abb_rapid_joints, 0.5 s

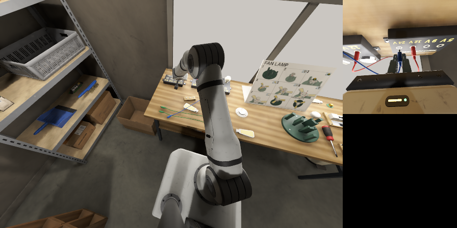R joints -31 51 88 -86 18 106, 731 325 69, 68 5 -73, -8 100 -1, 11. Torso joints 470. Base. Camera -10 171 707, 51 16 -85, 30 -95 0
MoveAbsJ [-31.2,50.7,88.1,-86.2,18.1,105.6], vmax, fine, tool0;
g_MoveTo 10.6;
Set_torso [470.4];
Set_base [0.0,0.0,0.0];

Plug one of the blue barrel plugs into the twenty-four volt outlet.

MoveAbsJ [-31.2,51.8,88.0,-89.5,18.1,109.1], vmax, fine, tool0;
g_MoveTo 0.5;
Set_base [0.1,0.0,0.0];
